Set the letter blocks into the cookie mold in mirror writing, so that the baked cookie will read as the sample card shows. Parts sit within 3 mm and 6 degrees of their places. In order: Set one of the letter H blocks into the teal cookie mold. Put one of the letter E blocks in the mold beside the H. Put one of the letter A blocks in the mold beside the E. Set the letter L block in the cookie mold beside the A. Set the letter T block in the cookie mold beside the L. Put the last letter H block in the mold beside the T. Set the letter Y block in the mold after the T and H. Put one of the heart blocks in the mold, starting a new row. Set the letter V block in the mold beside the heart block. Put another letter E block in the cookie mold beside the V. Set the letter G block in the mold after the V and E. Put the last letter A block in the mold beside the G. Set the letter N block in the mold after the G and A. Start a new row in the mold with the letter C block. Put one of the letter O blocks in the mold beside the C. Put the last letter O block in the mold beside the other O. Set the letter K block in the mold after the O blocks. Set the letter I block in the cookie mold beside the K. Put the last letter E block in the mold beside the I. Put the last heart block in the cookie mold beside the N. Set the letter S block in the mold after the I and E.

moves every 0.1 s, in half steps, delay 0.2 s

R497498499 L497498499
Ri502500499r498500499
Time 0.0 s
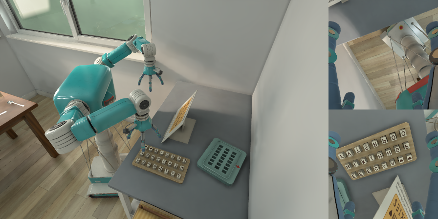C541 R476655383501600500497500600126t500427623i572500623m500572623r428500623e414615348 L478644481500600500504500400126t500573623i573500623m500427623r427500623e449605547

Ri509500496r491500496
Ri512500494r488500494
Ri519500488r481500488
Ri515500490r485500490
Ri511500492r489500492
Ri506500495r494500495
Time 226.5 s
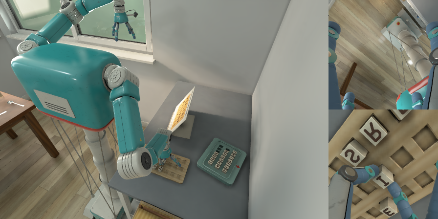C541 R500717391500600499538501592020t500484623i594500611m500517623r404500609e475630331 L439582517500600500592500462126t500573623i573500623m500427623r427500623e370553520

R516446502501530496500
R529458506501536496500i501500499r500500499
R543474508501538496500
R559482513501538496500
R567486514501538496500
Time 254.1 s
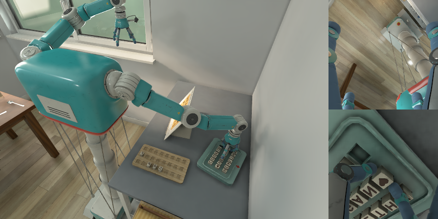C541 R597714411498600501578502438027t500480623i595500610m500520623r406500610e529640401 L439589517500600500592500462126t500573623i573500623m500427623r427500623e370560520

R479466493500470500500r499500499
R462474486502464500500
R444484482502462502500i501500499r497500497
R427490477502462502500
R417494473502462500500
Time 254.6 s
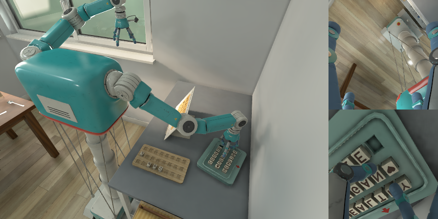C541 R593706410499600501588501453028t500479623i595500609m500521623r407500611e523647392 L439589517500600500592500462126t500573623i573500623m500427623r427500623e370560520

R411496473500462500500r498500498
R411498473500462500500
R413498473502462500500r498500498
R413498473502462502500r498500498
R413498473502462502500r498500498
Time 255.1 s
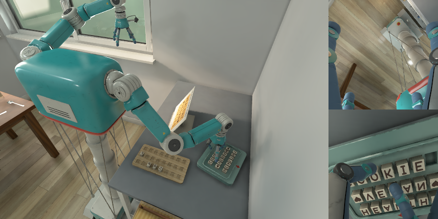C541 R571705403499600500599501487028t500479623i596500609m500521623r407500612e506658373 L439589517500600500592500462126t500573623i573500623m500427623r427500623e370560520

R413498473502464500500r496500496
R413498473502464500500
R413498471500462500500
R413498471500462500500
R413498473502462500500
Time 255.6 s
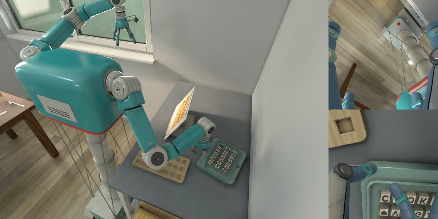C541 R548705396499600500598501521028t500479623i596500609m500521623r408500612e487659357 L439589517500600500592500462126t500573623i573500623m500427623r427500623e370560520

R413498473502462502500
R413498473500464502500
R413498473500464500500
R413500473502462500500
R411508471502462500500
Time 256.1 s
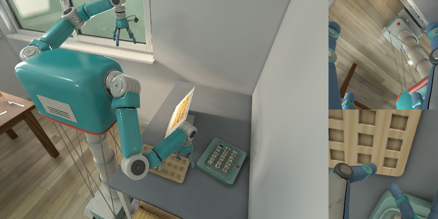C541 R525705388499600500584501554028t500479623i596500609m500521623r408500612e468653343 L439589517500600500592500462126t500573623i573500623m500427623r427500623e370560520

R413516473502464500500
R423522476502464500500
R435524478500462500500
R452524483500462500500
R467522489500464500500
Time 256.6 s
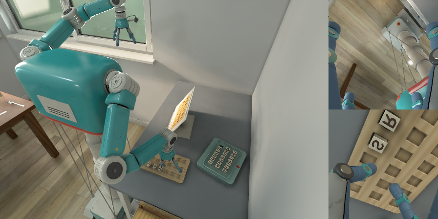C541 R502709381500600501560500580028t500479623i596500609m500521623r408500612e449641333 L439589517500600500592500462126t500573623i573500623m500427623r427500623e370560520

R484514496500476500500
hold
hold
hold
hold
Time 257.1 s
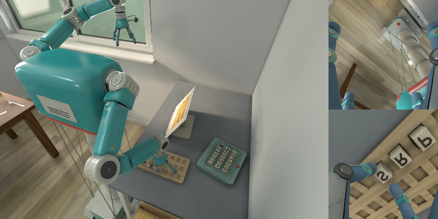C541 R495714379500600500539500592028t500479623i596500609m500521623r408500612e446636330 L439589517500600500592500462126t500573623i573500623m500427623r427500623e370560520

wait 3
R502504500
R504508501
R502514500
R500516500
R498512500
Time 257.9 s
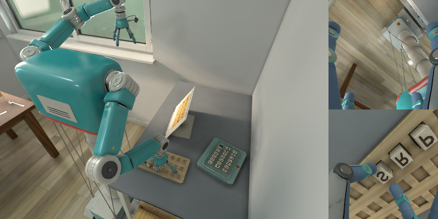C541 R495715379500600500539500592028t500479623i596500609m500521623r408500612e447636330 L439589517500600500592500462126t500573623i573500623m500427623r427500623e370560520

hold
R500498500
hold
Rt500504500m500496500
Rt500505500
Rt500505500m500496500
Rt500502499
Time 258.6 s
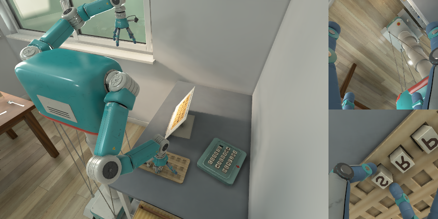C541 R495717379500600500539500592027t500480623i596500609m500520623r408500612e447637331 L439589517500600500592500462126t500573623i573500623m500427623r427500623e370560520

Rt500501499i499500501m500498499r497500497
Rt500502499i498500502m500497499r497500498
R500496500
R500482500i498500502r498500498
R502466498500502500500e495490495
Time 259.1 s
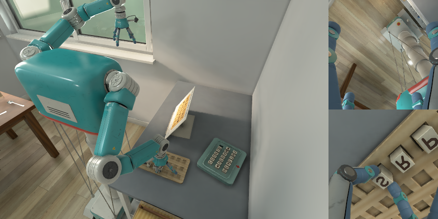C541 R495717379500600500539500592020t500484623i595500609m500517623r408500612e447637331 L439589517500600500592500462126t500573623i573500623m500427623r427500623e370560520

R508444499500516498500r501500501
R520432503502530498500
R538452504500536498500i500500499
R554482506500536498500r500500499
R570498508501536496500
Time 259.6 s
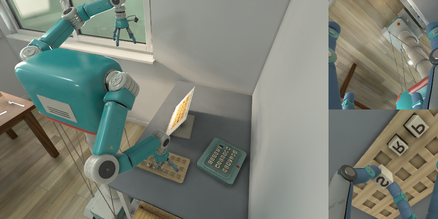C541 R497707380501600501549499587020t500484623i593500611m500517623r406500611e446635330 L439589517500600500592500462126t500573623i573500623m500427623r427500623e370560520

R579498510501536496500
R584498508501538496500
R584498508501538496500
R583500510499536496500
R583498510499536496500
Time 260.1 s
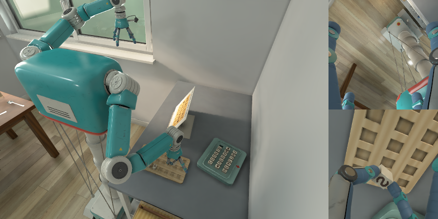C541 R518704382504600501578496563020t500484623i590500614m500517623r409500613e460648337 L439589517500600500592500462126t500573623i573500623m500427623r427500623e370560520

R583498510501536496500
R581498510501536496500
R572498507501536496500
R562498505501538496500
R544498505501538496500
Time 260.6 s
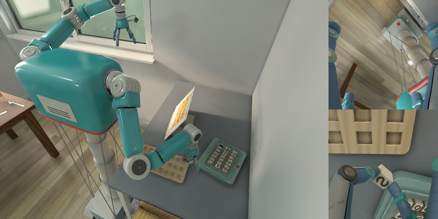C541 R538704385507600500593494536020t500484623i590500614m500517623r410500613e474654345 L439589517500600500592500462126t500573623i573500623m500427623r427500623e370560520

R528498504501534496500
R512498502500520498500
hold
hold
hold
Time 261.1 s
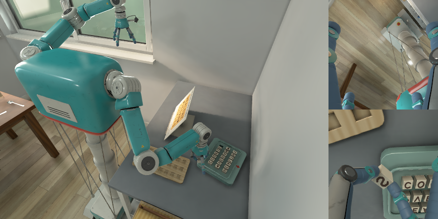C541 R549704386509600498599491507020t500484623i590500614m500517623r410500613e480658352 L439589517500600500592500462126t500573623i573500623m500427623r427500623e370560520

R500498500
Re505494495
Re514476476
R500498498500502500500e522458459
R499498496e527448455
R499498496500500500500e528446460
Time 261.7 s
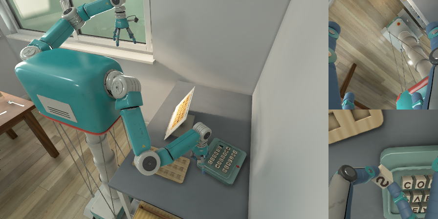C541 R549704386509600498599491507020t500484623i590500614m500517623r410500613e482656350 L439589517500600500592500462126t500573623i573500623m500427623r427500623e370560520

Re520460475
hold
hold
hold
hold
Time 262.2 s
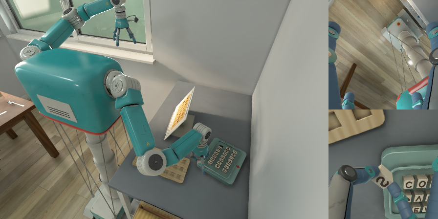C541 R549705386509600498599491507020t500484623i590500614m500517623r410500613e487645342 L439589517500600500592500462126t500573623i573500623m500427623r427500623e370560520

R507496507500512500500
R518498517500524498500
R534498527501528496500
R549498540500528498500
R563498552498528498500
R572498557498528498500
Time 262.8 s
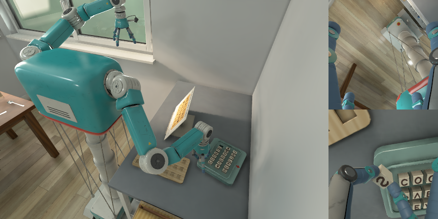C541 R553705389510600497599490493020t500484623i590500614m500517623r410500613e490648346 L439589517500600500592500462126t500573623i573500623m500427623r427500623e370560520

R576498560501528496500
R574498562501528496500
R574496562501528496500
R574496560501528496500
R565498552499528496500
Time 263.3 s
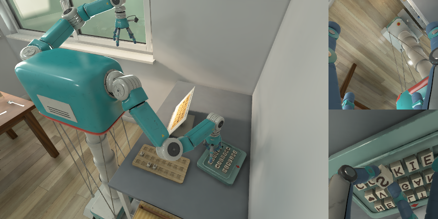C541 R571705404510599495594489467020t500484623i590500614m500517623r410500613e506653365 L439589517500600500592500462126t500573623i573500623m500427623r427500623e370560520

R556500545499526496500
R540508532501526496500
R525516520501526496500
R511524508500516498500
R502526502
